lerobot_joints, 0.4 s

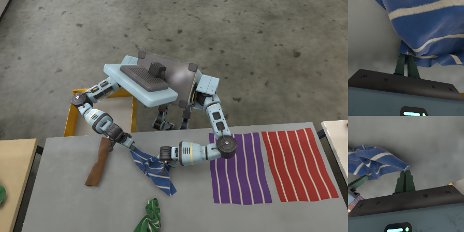R joints 124 39 -84 113 94 -79 84, 480 -94 861, 5 28 -96, -15 -95 -29, 2. L joints 133 37 -102 110 94 -81 64, 484 151 814, 0 0 -100, -14 -99 0, 10. Torso joints 294. Base. Camera 707 327 2000, -41 -20 -89, -34 94 -5
{"right_j1.pos": 124.0, "right_j2.pos": 39.2, "right_j3.pos": -84.3, "right_j4.pos": 113.5, "right_j5.pos": 94.1, "right_j6.pos": -78.6, "right_j7.pos": 83.5, "right_grip.pos": 2, "left_j1.pos": 133.1, "left_j2.pos": 37.3, "left_j3.pos": -102.2, "left_j4.pos": 110.4, "left_j5.pos": 94.3, "left_j6.pos": -81.4, "left_j7.pos": 64.0, "left_grip.pos": 9, "t1.pos": 294.3, "forward.pos": 0.0, "left.pos": 0.0, "turn_left.pos": 0.0}

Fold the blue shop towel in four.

{"right_j1.pos": 124.0, "right_j2.pos": 39.2, "right_j3.pos": -84.3, "right_j4.pos": 113.5, "right_j5.pos": 94.1, "right_j6.pos": -78.6, "right_j7.pos": 83.5, "right_grip.pos": 0, "left_j1.pos": 132.8, "left_j2.pos": 36.8, "left_j3.pos": -102.2, "left_j4.pos": 110.2, "left_j5.pos": 94.3, "left_j6.pos": -81.4, "left_j7.pos": 64.3, "left_grip.pos": 0, "t1.pos": 294.3, "forward.pos": 0.0, "left.pos": -0.1, "turn_left.pos": 0.0}
